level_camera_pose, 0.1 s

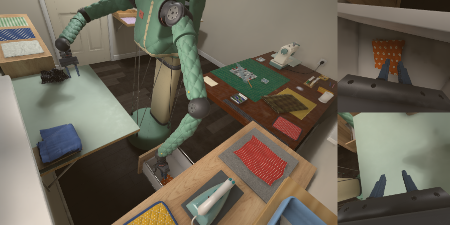R -551 739 1034, 37 80 -47, -84 7 -54, 44. L 169 1240 589, 25 91 -33, -57 41 71, 22. Base. Camera 1663, 11 69 72, 99 -16 0
R362685509537580453416507446044 L542810397525591467443541571022 B500500500

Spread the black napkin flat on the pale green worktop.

L543805397520595475441532574022
